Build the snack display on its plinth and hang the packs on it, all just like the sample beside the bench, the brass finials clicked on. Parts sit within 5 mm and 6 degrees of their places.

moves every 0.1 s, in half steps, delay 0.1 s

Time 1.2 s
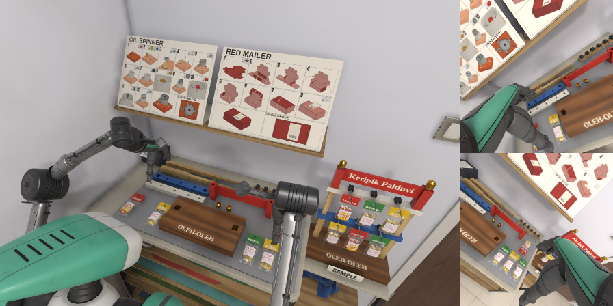C536 R534624348500600501529499596096t515488623i521606624m504606625r487607622l472604602e510637271 L443631406500600500470500405096t515512623i521394624m504394625r487393622l472396602e364629382

hold
R495496504501496502500
R489490509503488500500
R477506520506480500500
R462536536510472502500
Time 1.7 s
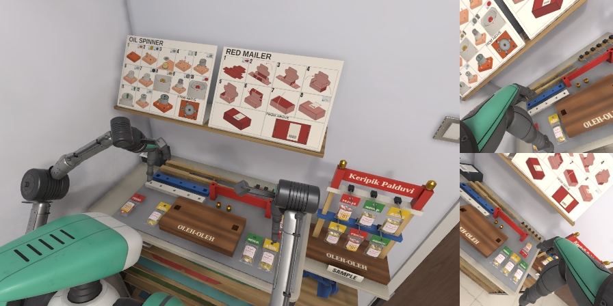C536 R532623349500600502523498597096t515488623i521606624m504606625r487607622l472604602e510637271 L443631406500600500470500405096t515512623i521394624m504394625r487393622l472396602e364629382

R453560544511468504500
R452574545512468505500
R450578546514468507500
R447578546514466507500 L499498498
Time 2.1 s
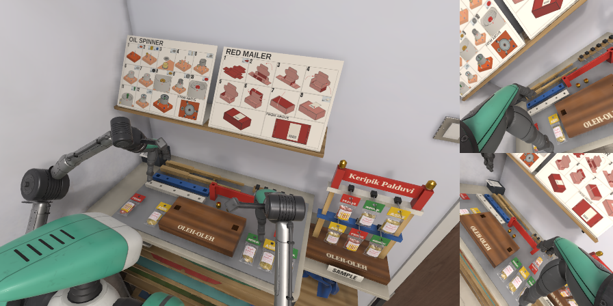C536 R522637359496599510500490599096t515488623i521606624m504606625r487607622l472604602e518648271 L443631406500600500470499405096t515512623i521394624m504394625r487393622l472396602e364629382

R445578543512468508500e543580521
R442578540508468509500e539580530
R439576537504468510500e537580542
R438574536502468511500
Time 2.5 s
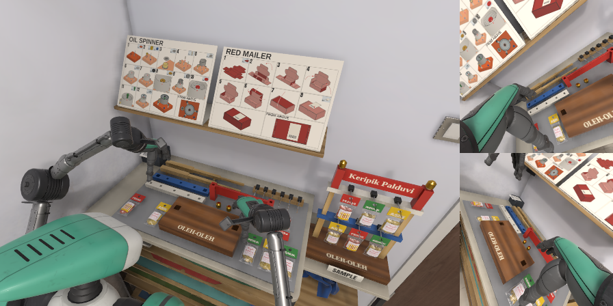C536 R510654369488598516477482596096t515488623i521606624m504606625r487607622l472604602e528665276 L443630406500600500470500405096t515512623i521394624m504394625r487393622l472396602e364629382

R448560529501474510500
R466538519498480507500
R483518507498488504500
R492506499
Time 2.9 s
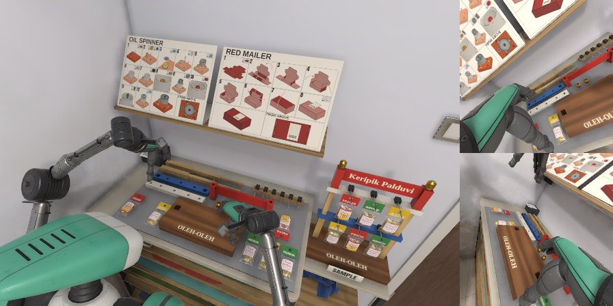C536 R500665374479597512461480590096t515488623i521606624m504606625r487607622l472604602e533678285 L443631407500600499470499405096t515512623i521394624m504394625r487393622l472396602e364629382

R497500500
hold
hold
R500494497e498490494 L499494498
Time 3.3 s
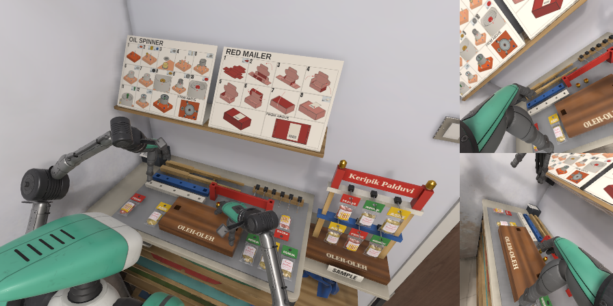C536 R499666374478597512461480590096t515488623i521606624m504606625r487607622l472604602e533678285 L443631406500600499470499405096t515512623i521394624m504394625r487393622l472396602e364629382

R499482496502500499500e497472487 L498480494e509498508
R499466496e493452480 L498466491502500499500e514490509
R499456496e488428471 L498456491e512478505
R497450497500500500500e487412467 L498450494503500500500e514470498
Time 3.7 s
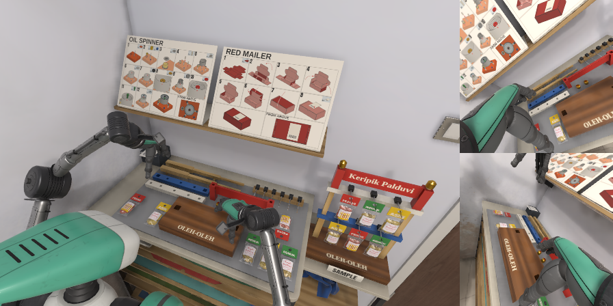C536 R499661373479597513460480590096t515488623i521606624m504606625r487607622l472604602e532672282 L443625405501600500470500405096t515512623i521394624m504394625r487393622l472396602e366627382

R497446497e485412471 L499448498e514466495
R500452500e489424478 L500454500e510466494
R501456502e491434481 L501458502e508466493
R500460500e493438483 L501460502e505466493
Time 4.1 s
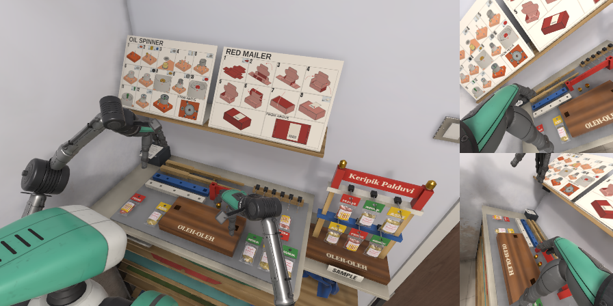C536 R499649373479597513460480589096t515488623i521606624m504606625r487607622l472604602e529653276 L443614404500600501470501405096t515512623i521394624m504394625r487393622l472396602e368620381

R500460500e492438485 L500460500e505464493
R500460500e494438487 L499460498e503464492
R500462500e494442487 L500462500e503466492
R501464502e494444490 L500464503e505468493
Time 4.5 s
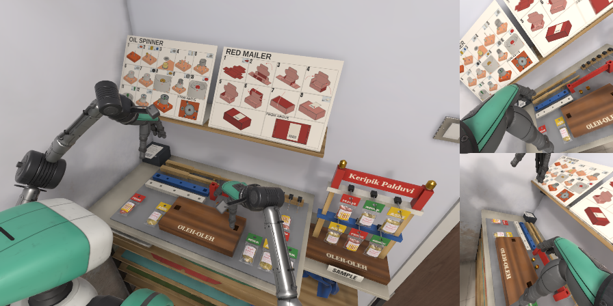C536 R499640373479597513460480589096t515488623i521606624m504606625r487607622l472604602e527639273 L443605405500600501470501405096t515512623i521394624m504394625r487393622l472396602e369612379

R501464502e495444491 L500464503e506468492
R500462503e495446491 L500464503e506468492
R498462501e495446494 L501464502e508468491
R500466500e496450493 L500466500500500500500e508472493
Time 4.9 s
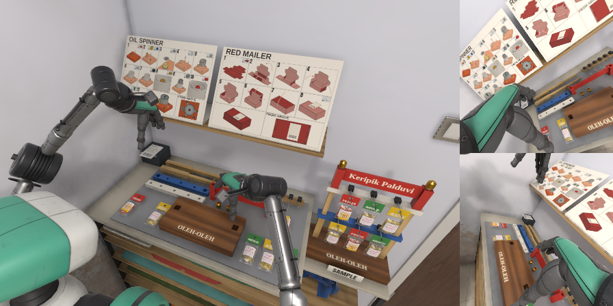C536 R499632373479597513460480589096t515488623i521606624m504606625r487607622l472604602e526627271 L443597405500600501470501405096t515512623i521394624m504394625r487393622l472396602e370605378

R501464502e496448495 L500464503498500501500e509472492
R501466504e496448495 L501466504e510472494
R500474503e499454496 L501476504e504476499
R500488503498500501500e500474500 L501488504
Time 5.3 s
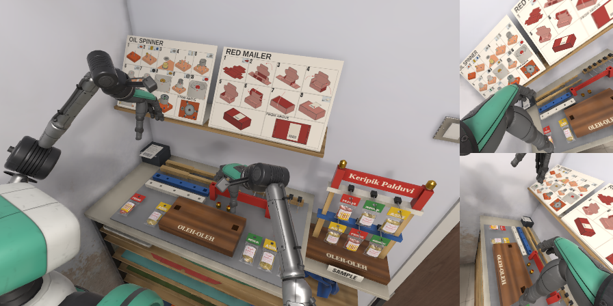C536 R500625374479597513460480590096t515488623i521606624m504606625r487607622l472604602e525615270 L443590406500600500470500405096t515512623i521394624m504394625r487393622l472396602e373599376

Re501494502 L501498504499500498500
hold
L501496502500500500500
hold
